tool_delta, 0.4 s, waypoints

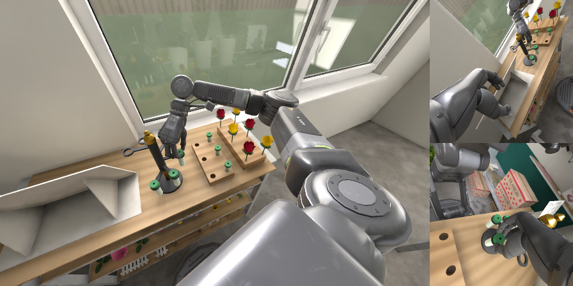R -130 407 341, -1 100 1, -41 0 -91, 22, tips 15 27 125, 24 65 125, 6 65 125, -10 43 58, -22 41 52. L -428 186 10, 0 100 0, -17 0 -99, 46, tips 15 -16 124, 24 -77 125, 6 -78 125, -10 -40 66, -21 -39 59. Base. Head -35 47. Camera 588, 0 73 69, 100 0 0

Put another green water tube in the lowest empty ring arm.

R500499501500502500507t500496501i500503500m500504501r500499501l500499501 L499500500500500500501t500500500i500500500m500500500r500500499l500500500 B500500500
